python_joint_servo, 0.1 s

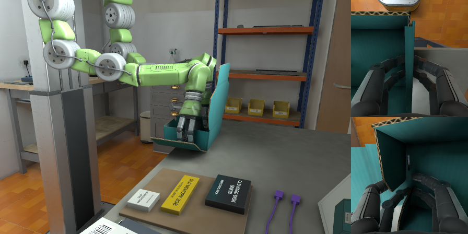R joints -20 7 57 29 25 -125 -29, 541 -113 866, -1 -34 -94, 0 94 -34, 15, tips 18 -19 146, 18 12 142, -18 13 142, -18 -3 146. L joints -11 5 42 60 51 -135 -29, 535 110 873, 0 0 -100, 0 100 0, 10, tips 18 12 145, 18 -14 146, -18 -13 146, -18 12 146. Torso joints 743. Base. Camera 806 -889 1189, -36 89 -27, 93 37 1
right.servo_j([-0.350, 0.121, 0.998, 0.506, 0.436, -2.175, -0.498])
right.gripper.move(0.015)
right.move_thumb(0.018, -0.019, 0.146)
right.move_index(0.018, 0.012, 0.142)
right.move_middle(-0.018, 0.013, 0.142)
right.move_ring(-0.018, -0.003, 0.146)
left.servo_j([-0.193, 0.084, 0.726, 1.049, 0.882, -2.363, -0.498])
left.gripper.move(0.010)
left.move_thumb(0.018, 0.012, 0.145)
left.move_index(0.018, -0.014, 0.146)
left.move_middle(-0.018, -0.013, 0.146)
left.move_ring(-0.018, 0.012, 0.146)
torso.move(0.743)
base.move(0.000, 0.000, 0.000)

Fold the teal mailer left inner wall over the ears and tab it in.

right.servo_j([-0.346, 0.138, 0.959, 0.487, 0.431, -2.156, -0.509])
right.gripper.move(0.022)
right.move_index(0.018, 0.020, 0.145)
right.move_middle(-0.018, 0.019, 0.145)
right.move_ring(-0.018, 0.002, 0.144)
left.servo_j([-0.193, 0.091, 0.723, 1.043, 0.881, -2.362, -0.499])
left.gripper.move(0.015)
left.move_thumb(0.018, 0.014, 0.145)
left.move_index(0.018, -0.017, 0.146)
left.move_middle(-0.018, -0.016, 0.146)
left.move_ring(-0.018, 0.015, 0.146)
torso.move(0.742)
